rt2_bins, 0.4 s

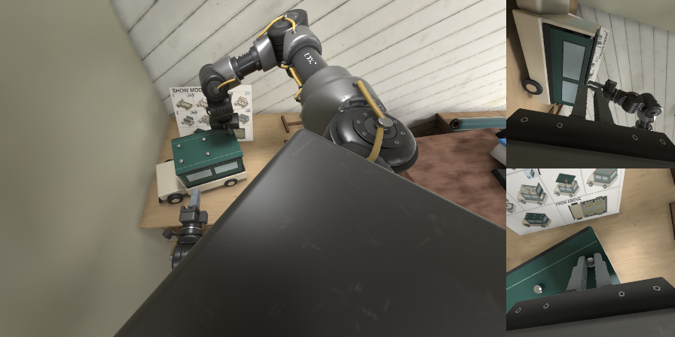R 524 -423 224, 24 -26 -94, -74 -67 0, 15. L 414 -136 216, 67 -74 -7, 6 -3 100, 13. Base. Head -52 57. Camera 94 -56 787, 33 -42 -84, -79 -62 0

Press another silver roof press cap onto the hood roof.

0 128 128 126 128 128 128 197 128 128 128 128 128 128 225 128 128 128 128 128
